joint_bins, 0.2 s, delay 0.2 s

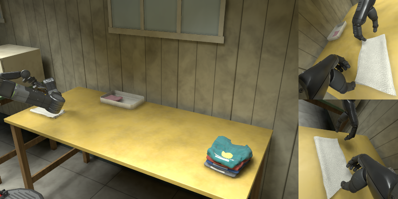R joints 54 29 -65 95 48 -66 19, 497 -53 73, -5 -5 -100, 77 64 -7, 47, tips 15 16 125, 21 78 125, 4 78 125, -12 78 122, -28 80 109. L joints 59 35 -65 76 81 -54 -21, 554 135 69, -6 -6 -100, -62 79 -1, 46, tips 15 -16 124, 21 -77 125, 4 -78 126, -13 -78 122, -28 -80 109. Torso joints 337. Base. Camera -735 -1627 905, 78 48 -39, 52 -85 -2

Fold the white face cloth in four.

129 127 125 130 133 129 114 124 128 128 128 128 128 128 128 128 128 128 128 128 128 128 128 127 125 132 119 142 119 99 124 128 128 128 128 128 128 128 128 128 128 128 128 128 128 128 128 128 128 128
